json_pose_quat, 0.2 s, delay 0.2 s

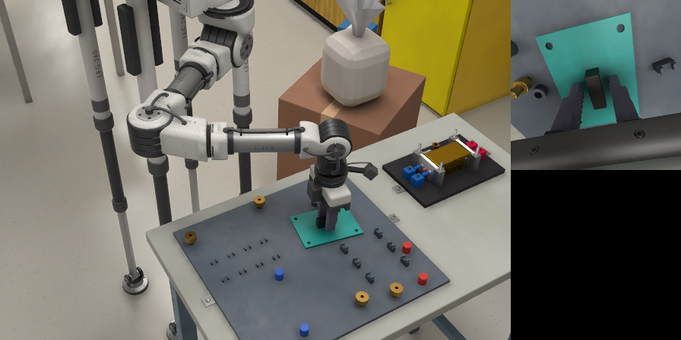R 656 -93 22, 0 0 -100, 90 -43 0, 32. Base. Camera 1258 -885 1038, -54 52 -66, 70 72 0
{"arm": {"position": [0.656, -0.093, 0.022], "rotation": [0.001, 0.845, 0.534, 0.001], "gripper": 0.032}, "base": [0.000, 0.000, 0.000]}

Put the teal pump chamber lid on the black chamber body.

{"arm": {"gripper": 0.000}}
